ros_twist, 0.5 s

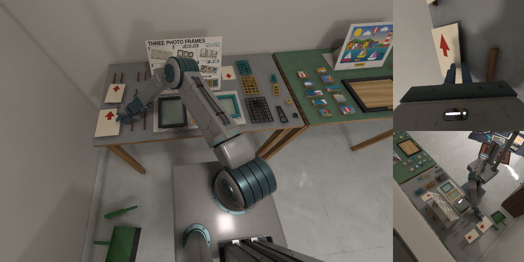R 516 528 11, 0 76 -65, 0 -65 -76, 14. Base. Head -6 62. Camera -13 143 797, 47 -5 -88, -10 -99 0

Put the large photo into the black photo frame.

twist: {linear: {x: -0.001, y: 0.000, z: -0.005}, angular: {x: 0.00, y: 0.00, z: 0.00}}
gripper: {position: 0.007}
cmd_vel: {linear: {x: 0.000, y: 0.000}, angular: {z: 0.000}}
head: {pan: 0.00, tilt: 0.00}
